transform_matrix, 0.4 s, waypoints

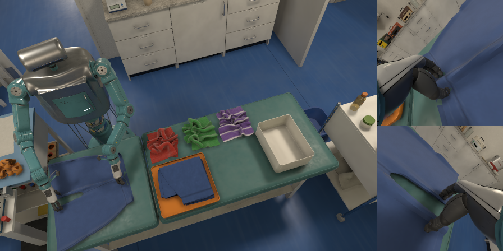R 587 -252 714, 0 0 -100, 100 8 0, 86, tips 15 -3 125, 21 98 126, 4 97 126. L 554 135 714, 1 0 -100, -100 -8 -1, 40, tips 16 -23 124, 21 -76 125, 4 -80 125. Base. Camera 1292 488 2253, -54 10 -84, 28 96 -7
right matrix: -0.084 0.996 0.004 0.587 0.996 0.084 0.001 -0.252 0.000 0.004 -1.000 0.714; gripper: 0.086; thumb: 0.015 -0.003 0.125; index: 0.021 0.098 0.126; middle: 0.004 0.097 0.126
left matrix: 0.082 -0.997 0.005 0.554 -0.997 -0.082 -0.001 0.135 0.001 -0.005 -1.000 0.714; gripper: 0.040; thumb: 0.016 -0.023 0.124; index: 0.021 -0.076 0.125; middle: 0.004 -0.080 0.125
base: 0.000 0.000 0.000

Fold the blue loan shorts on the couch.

right matrix: -0.075 0.997 -0.004 0.586 0.997 0.075 -0.001 -0.252 -0.001 -0.004 -1.000 0.710; gripper: 0.061; thumb: 0.016 0.016 0.127; index: 0.021 0.086 0.127; middle: 0.004 0.088 0.125
left matrix: 0.073 -0.997 0.004 0.553 -0.997 -0.073 0.001 0.136 -0.001 -0.004 -1.000 0.710; gripper: 0.022; thumb: 0.015 -0.031 0.122; index: 0.021 -0.069 0.124; middle: 0.004 -0.072 0.124
